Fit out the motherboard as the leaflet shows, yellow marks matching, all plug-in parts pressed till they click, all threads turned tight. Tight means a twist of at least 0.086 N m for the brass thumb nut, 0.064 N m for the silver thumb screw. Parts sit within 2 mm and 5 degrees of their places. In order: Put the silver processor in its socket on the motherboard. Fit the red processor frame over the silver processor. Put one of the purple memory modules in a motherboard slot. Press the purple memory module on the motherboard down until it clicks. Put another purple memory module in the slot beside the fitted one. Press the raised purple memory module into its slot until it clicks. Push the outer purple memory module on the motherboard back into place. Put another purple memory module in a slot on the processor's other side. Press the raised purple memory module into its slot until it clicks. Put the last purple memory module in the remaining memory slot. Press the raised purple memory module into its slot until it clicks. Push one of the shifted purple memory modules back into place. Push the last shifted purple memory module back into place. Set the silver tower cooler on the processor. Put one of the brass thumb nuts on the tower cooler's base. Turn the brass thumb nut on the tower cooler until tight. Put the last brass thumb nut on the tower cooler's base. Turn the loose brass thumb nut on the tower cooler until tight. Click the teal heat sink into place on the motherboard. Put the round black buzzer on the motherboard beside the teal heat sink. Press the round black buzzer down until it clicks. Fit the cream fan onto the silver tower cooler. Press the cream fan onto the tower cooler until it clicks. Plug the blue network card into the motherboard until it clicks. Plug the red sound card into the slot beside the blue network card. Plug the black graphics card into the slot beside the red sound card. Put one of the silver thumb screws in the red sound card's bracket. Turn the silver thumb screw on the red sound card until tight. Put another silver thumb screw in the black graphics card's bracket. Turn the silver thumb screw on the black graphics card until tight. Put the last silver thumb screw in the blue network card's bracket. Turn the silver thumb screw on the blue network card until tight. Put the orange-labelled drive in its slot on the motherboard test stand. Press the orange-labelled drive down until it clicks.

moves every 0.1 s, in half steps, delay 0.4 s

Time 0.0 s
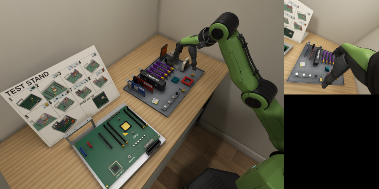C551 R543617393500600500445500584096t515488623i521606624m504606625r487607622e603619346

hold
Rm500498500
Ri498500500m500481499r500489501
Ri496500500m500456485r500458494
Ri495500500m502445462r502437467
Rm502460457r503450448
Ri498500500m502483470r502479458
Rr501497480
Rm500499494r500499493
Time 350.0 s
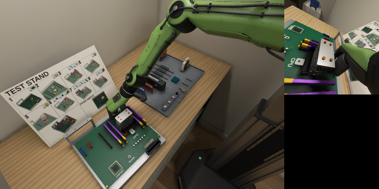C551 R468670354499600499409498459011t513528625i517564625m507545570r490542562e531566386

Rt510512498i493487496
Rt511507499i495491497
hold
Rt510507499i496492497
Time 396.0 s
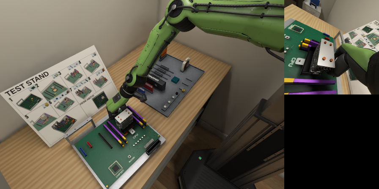C551 R468670354500600500409500459013t515527624i515566625m507544574r490540566e530564385

Rt500499500i500498500
Rt501504499i501494498r500500499
Rt501509497i502489496m500500497r500500497
Rt501513496i502487495
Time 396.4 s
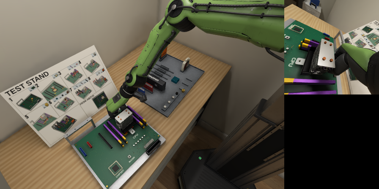C551 R468670354500600500409500459006t515531624i515562626m507544574r490540566e530564385

Rm500500497r500500497
Ri502487496m500500497r500500497
Rm500500497r500500497
Rm500500497r500500497
Rm500500497r500501497
hold
Rm500500497r500501498
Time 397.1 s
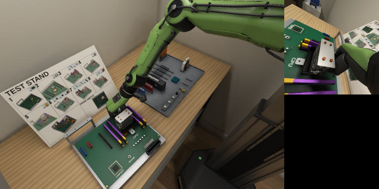C551 R468670354500600500409500459004t515533624i516560625m507544570r490540562e530564385

hold
Rm500500497r500501498
hold
hold
Rm500501499r500501499
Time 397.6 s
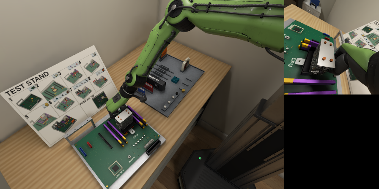C551 R468670354500600500409500459004t515533624i516560626m507544566r490541558e530564385

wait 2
Rt501507498i501494498m500499502r500499501
Rt500496500i500504500r500499502
Rt498495500i501505500m500499503r500499503
Rt494497500i505503500m500500503
Rt490501500i510498500r500500502
Rt488505500i511494500m500500502r500500502
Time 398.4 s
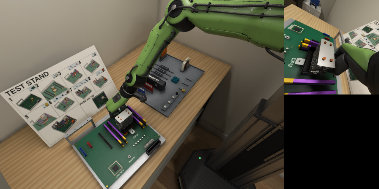C551 R468670354500600500409500459005t515533624i516561626m507544563r490542556e530564385

Rt492507500i507493500
Rt500509500i501492499m500500501r500499502
Rt508512499i495489497m500500501
Rt511513498i494487496
